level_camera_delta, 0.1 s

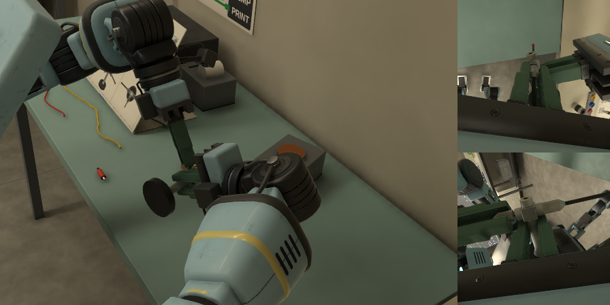R -30 519 644, -65 48 59, 35 88 -32, 12. L -27 488 671, 36 88 -31, 26 -41 -87, 12. Base. Camera 779, 4 58 82, 100 -8 0

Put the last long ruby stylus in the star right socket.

R500499500500500500488 L500499499520551483497 B500500500
